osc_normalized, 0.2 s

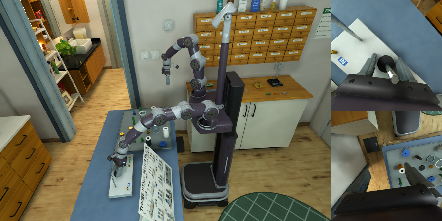R 301 -369 302, 0 0 -100, 0 100 0, 94. L 680 378 55, 37 29 -88, 61 -79 0, 56. Base. Camera 313 1186 1111, 1 -81 -59, -100 3 -6

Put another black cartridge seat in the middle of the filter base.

[0.000, 0.000, 0.000, 0.000, 0.000, 0.000, -1.00, -0.001, 0.000, 0.227, 0.000, 0.000, 0.000, -0.19, 0.000, 0.000, 0.000]
